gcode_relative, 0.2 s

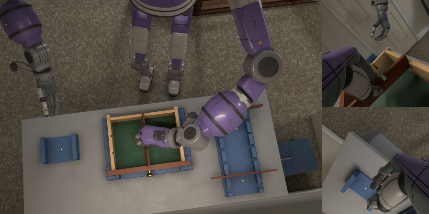R 468 -334 111, 94 27 -20, -17 -15 -97, 16, tips 15 31 125, 22 62 125, 4 62 125, -12 63 122. L 497 34 116, 10 -31 -95, 0 95 -31, 0, tips 16 -40 124, 20 -57 126, 4 -53 125, -13 -50 122. Base. Camera 622 112 1193, -22 -4 -98, -16 99 0

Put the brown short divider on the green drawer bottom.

T1 G91 G1 X0.0 Y0.0 Z0.0 A0.0 B0.0 C0.0 S16.1
T2 G91 G1 X0.1 Y-0.1 Z-2.7 A0.0 B0.0 C0.0 S0.0
